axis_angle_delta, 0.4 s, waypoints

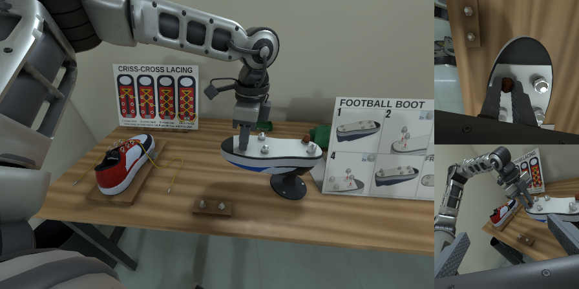R 299 -192 340, 28 95 -16, 88 -32 -37, 110. L 431 97 188, 0 0 -100, 99 11 0, 16. Base. Camera 118 35 428, 72 32 -62, 41 -91 0

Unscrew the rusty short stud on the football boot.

right position: 0.0 0.0 0.0
left position: 0.1 0.0 0.0; rotation: 0.01 0.07 1.00 1.0; gripper: 3.1
